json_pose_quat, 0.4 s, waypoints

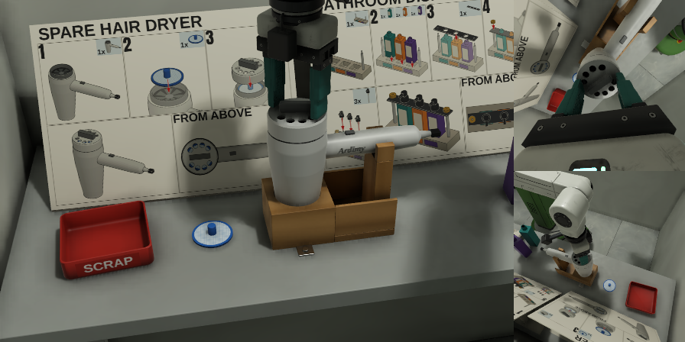R 500 -414 221, 0 1 -100, -74 67 0, 58. Camera 637 367 643, -8 -82 -56, -99 12 -4
{"arm": {"position": [0.500, -0.414, 0.221], "rotation": [0.004, -0.406, 0.914, 0.004], "gripper": 0.058}}

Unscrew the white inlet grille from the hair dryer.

{"arm": {"rotation": [0.000, -0.002, 1.000, 0.000], "gripper": 0.020}}
